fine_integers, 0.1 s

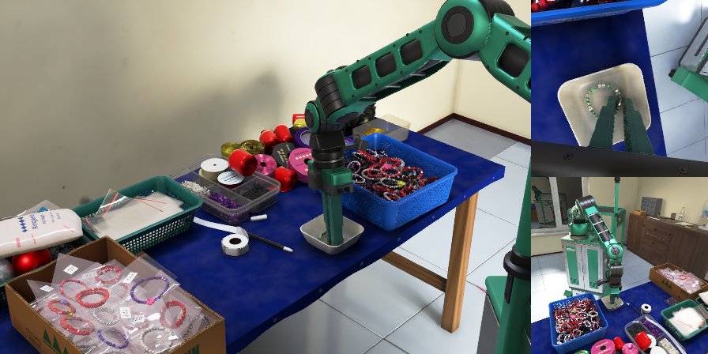R 758 406 570, -22 -9 -97, -90 -36 24, 13. Camera -621 516 1509, 87 2 -49, 2 -100 -1
75785,40554,56992,24263,-16443,-1999,1330

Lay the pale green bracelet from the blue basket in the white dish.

75898,40585,57882,24252,-16432,-2001,1334
